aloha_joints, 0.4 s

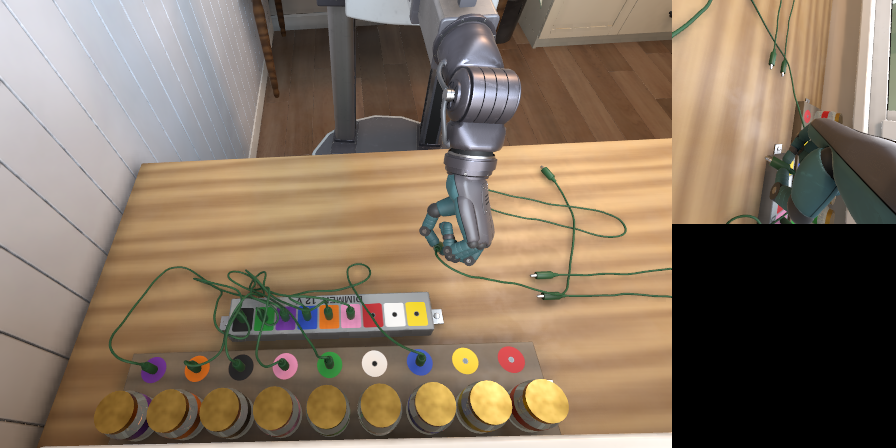R joints -10 85 104 -9 -50 -51, 732 72 79, 25 -57 -78, 63 71 -31, 0, tips 18 36 105, 19 57 103, 7 32 70, -8 28 64, -17 31 57. Torso joints 609. Base. Camera 1026 -17 582, -55 -11 -83, -12 99 -5
[-0.172, 1.485, 0.104, -0.163, -0.881, -0.891, 0.00, 0.018, 0.036, 0.105, 0.019, 0.057, 0.103, 0.007, 0.032, 0.070, -0.008, 0.028, 0.064, -0.017, 0.031, 0.057, 0.609, 0.000, 0.000, 0.000]

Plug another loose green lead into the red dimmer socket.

[-0.108, 1.446, 0.117, -0.383, -0.616, -0.627, 0.00, 0.020, 0.051, 0.095, 0.023, 0.042, 0.093, 0.007, 0.032, 0.071, -0.008, 0.028, 0.063, -0.016, 0.030, 0.058, 0.609, 0.000, 0.000, 0.000]
